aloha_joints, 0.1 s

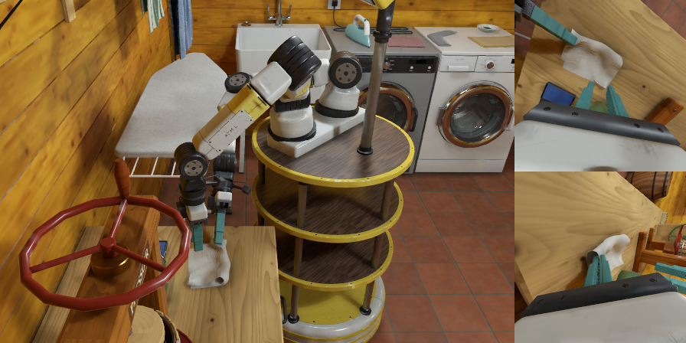R joints -40 105 63 89 -106 17 82, 16 547 32, -52 60 -61, -59 27 77, 2. L joints -38 -48 -123 102 -52 49 1, -37 670 133, 0 0 -100, -89 45 0, 30. Camera -846 1279 986, 59 -61 -53, -72 -70 1
[-0.671, -0.832, -2.154, 1.782, -0.911, 0.857, 0.012, 0.27, -0.693, 1.839, 1.094, 1.548, -1.850, 0.304, 1.431, 0.02]

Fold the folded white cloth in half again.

[-0.671, -0.832, -2.154, 1.782, -0.910, 0.857, 0.012, 0.27, -0.702, 1.846, 1.099, 1.525, -1.836, 0.311, 1.474, 0.00]
